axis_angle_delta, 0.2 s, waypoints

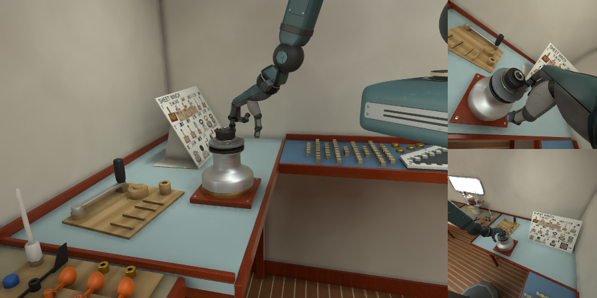R 491 217 195, 5 3 -100, 91 42 6, 44, tips 15 5 124, 13 85 126, 6 44 74. Base. Camera -233 660 408, 85 -44 -30, -47 -88 -4

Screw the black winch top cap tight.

position: -1.8 0.4 0.0; rotation: -0.17 0.01 0.98 1.5; gripper: 4.2; thumb: 0.0 -0.1 0.0; index: 0.3 -0.4 0.0; middle: 0.0 0.0 0.0
base: 0.0 0.0 0.0
